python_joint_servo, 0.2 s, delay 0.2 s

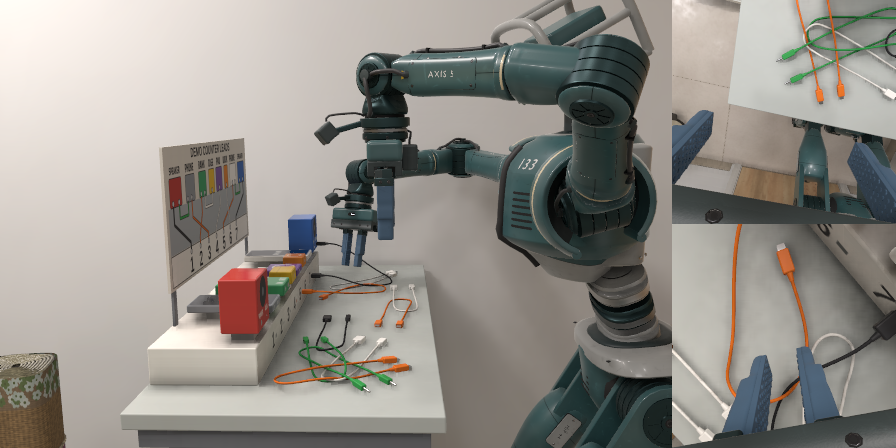R joints 104 66 -105 106 101 -73 -24, 460 -287 72, 12 23 -97, 88 -48 0, 22. L joints -15 123 35 111 125 -93 37, 361 319 245, 0 0 -100, 0 -100 0, 110. Torso joints 366. Base. Camera 334 1325 392, 10 -98 -14, -100 -10 -3
right.servo_j([1.810, 1.160, -1.828, 1.850, 1.755, -1.269, -0.414])
right.gripper.move(0.022)
left.servo_j([-0.261, 2.141, 0.608, 1.944, 2.187, -1.616, 0.638])
left.gripper.move(0.110)
torso.move(0.366)
base.move(0.000, 0.000, 0.000)

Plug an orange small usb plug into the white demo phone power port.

right.servo_j([1.797, 1.005, -1.793, 1.738, 1.746, -1.230, -0.198])
left.servo_j([-0.261, 2.141, 0.608, 1.945, 2.187, -1.615, 0.639])
